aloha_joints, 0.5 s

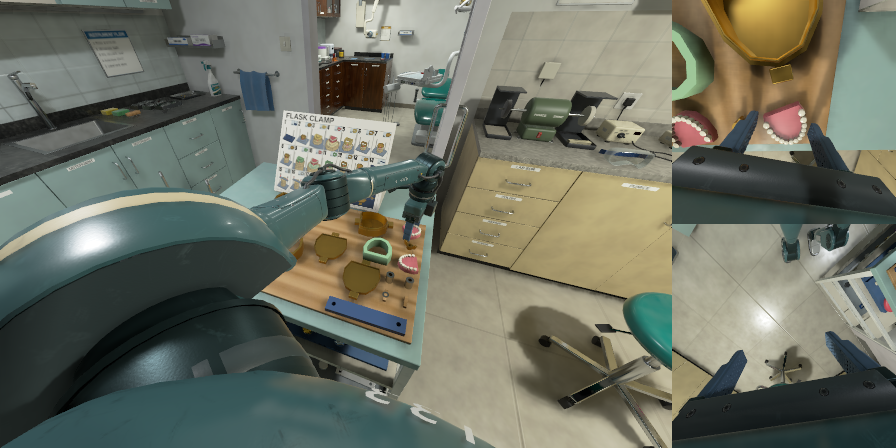R joints -20 138 36 111 -46 80 -139, 384 -244 326, 0 0 -100, 0 100 0, 110. L joints 69 31 -65 44 -112 87 116, 609 335 31, 0 -1 -100, 96 27 0, 70. Torso joints 438. Base. Head 50 40. Camera 83 65 515, 49 59 -65, 77 -64 0
[1.210, 0.534, -1.134, 0.768, -1.951, 1.515, 2.019, 0.63, -0.355, 2.412, 0.622, 1.933, -0.806, 1.399, -2.432, 1.00, 0.438, 0.000, 0.000, 0.000, 0.880, 0.706]

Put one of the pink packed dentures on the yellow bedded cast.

[1.206, 0.531, -1.134, 0.763, -1.953, 1.508, 2.025, 0.48, -0.355, 2.412, 0.622, 1.932, -0.805, 1.399, -2.432, 1.00, 0.438, 0.000, 0.000, 0.000, 0.879, 0.706]
